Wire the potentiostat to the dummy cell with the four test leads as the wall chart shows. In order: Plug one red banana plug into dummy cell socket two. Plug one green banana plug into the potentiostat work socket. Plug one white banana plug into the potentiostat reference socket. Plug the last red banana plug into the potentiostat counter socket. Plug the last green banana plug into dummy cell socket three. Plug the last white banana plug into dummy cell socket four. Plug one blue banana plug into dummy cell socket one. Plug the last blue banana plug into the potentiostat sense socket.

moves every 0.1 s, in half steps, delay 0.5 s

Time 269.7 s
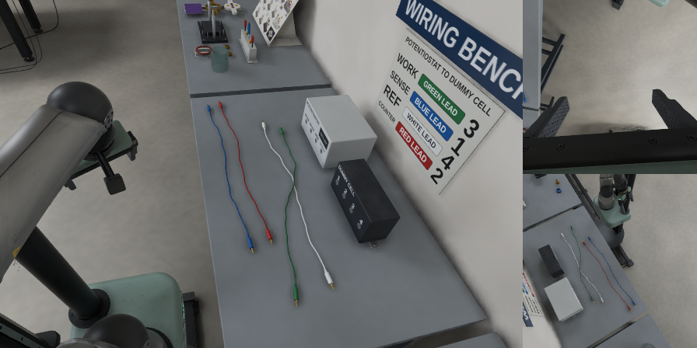C549 R426623355473590535425503434110e436574244

hold
B500504500
B500516500
B500531499
B500544499
B500552499
B500555499
B499553499
B499546499
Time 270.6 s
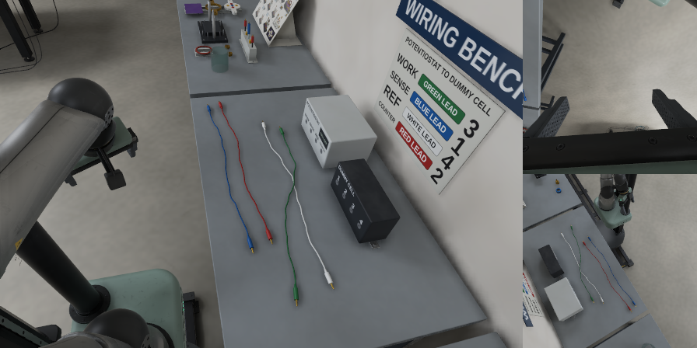C549 R425623359473590535425504434110e436574247

B500535499
B500521500
hold
hold
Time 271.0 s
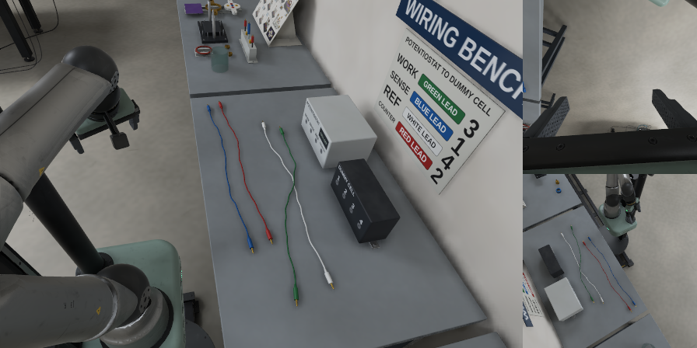C549 R420623382473590535424503435110e431574268

hold
hold
hold
hold
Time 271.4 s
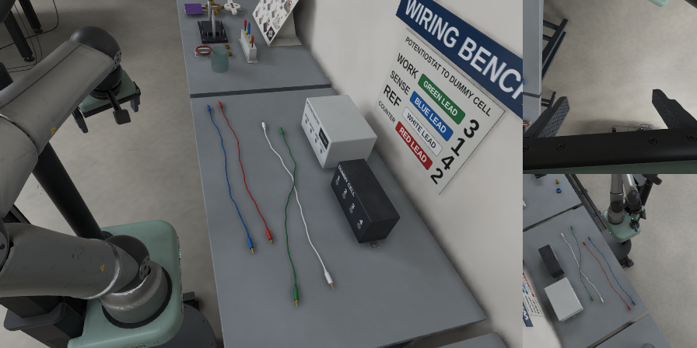C549 R417624396474590535424503435110e427574284

R500506500
R500518500e500518500
R500532500e500536500
R500544500e500544500
R500554500e500542500
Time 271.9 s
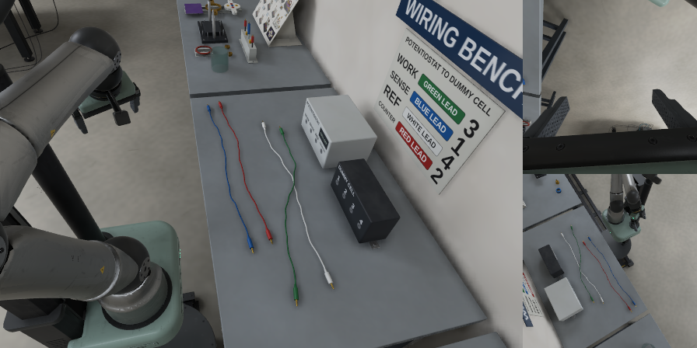C549 R417623395473590535424503435110e427574284

R500548500e500540500
R500538500e500540500
R500536500e500540500
R500540500e500540500
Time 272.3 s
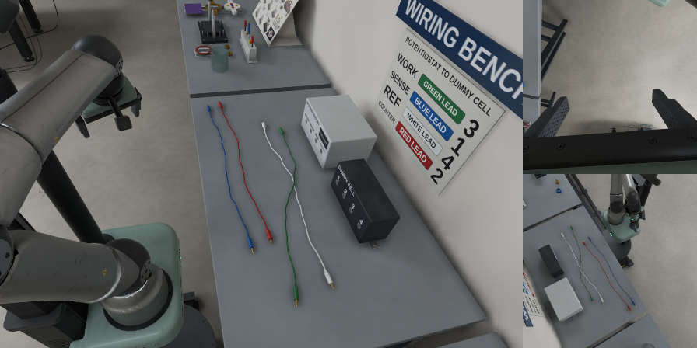C549 R417628395473590535424503435110e427578284

R500538500e500540500
R500534500e500540500
R500526500e500540500
R500512500
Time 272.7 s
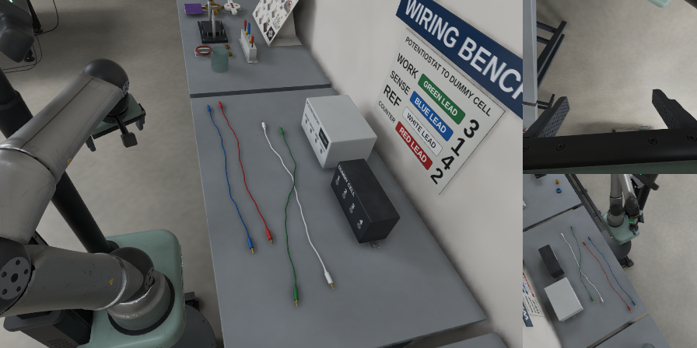C549 R417638395473590535424503435110e427587284

hold
hold
hold
R500502500
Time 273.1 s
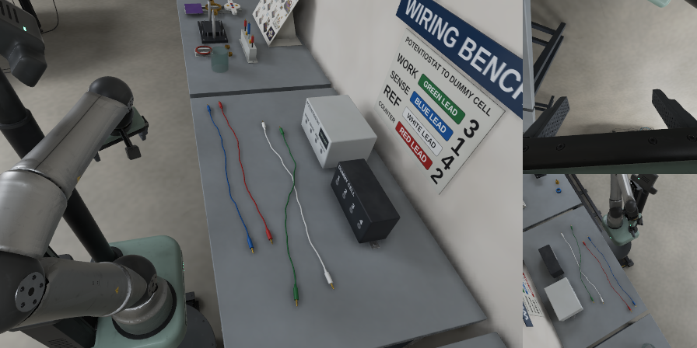C549 R417647395473590535424503435110e427596284

R503502500500500500460
R519506497497500497460
R542512493492502494460
R569520488485502489460
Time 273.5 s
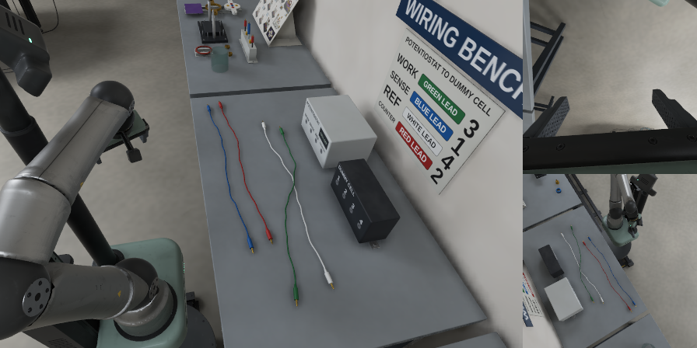C549 R417648395473590535424503435110e427599284

R589526484481502484475
R606532482475504480500e503486540
R618538480469506477500e507480554
R623542480466506473500e507478566
